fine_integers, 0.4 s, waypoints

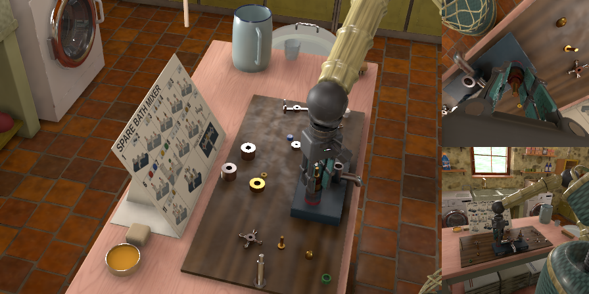R 641 17 975, 0 1 -100, 91 42 0, 28. Base. Camera 796 1008 1925, 6 -75 -65, -100 -7 0
64098,1749,97544,-16858,-26475,-102,2805,0,0,0

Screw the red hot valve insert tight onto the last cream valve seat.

64136,1630,97514,-26686,-16576,-102,20,11,2,1
